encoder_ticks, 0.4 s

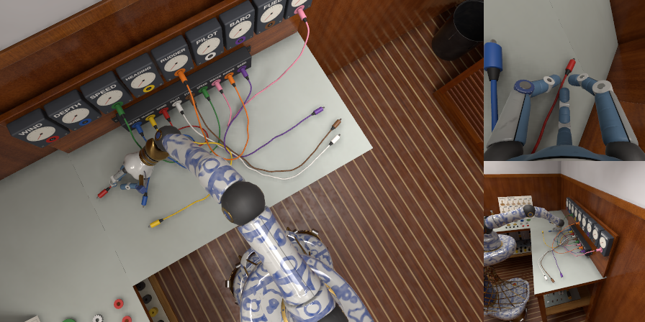R joints -2 70 16 60 50 55 -55, 650 313 888, 0 81 -58, 86 30 41, 16, tips 0 -16 147, 14 8 147, -14 8 147. Torso joints 561. Base. Camera 342 50 2018, 16 -9 -98, -50 -87 0
2020,2841,2231,2736,2619,2673,1423,16,0,-16,147,14,8,147,-14,8,147,561,0,0,2048

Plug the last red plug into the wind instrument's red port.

1999,2856,2243,2730,2645,2613,1434,18,0,-17,147,14,8,147,-15,9,147,561,0,0,2048
